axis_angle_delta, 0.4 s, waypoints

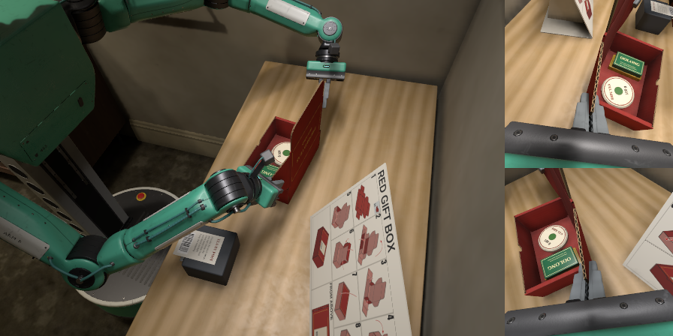R 683 110 154, 24 69 -68, 94 -34 -1, 2. L 703 421 154, 17 -72 -67, -97 -22 0, 2. Base. Camera 891 -355 905, -31 52 -80, 91 41 -8

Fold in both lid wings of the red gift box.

right position: -1.6 1.2 0.0; rotation: 0.00 -0.01 -1.00 23.1; gripper: 0.0
left position: -1.7 -0.9 -0.1; rotation: 0.01 -0.01 1.00 23.0; gripper: 0.0
base: 0.0 0.0 0.0
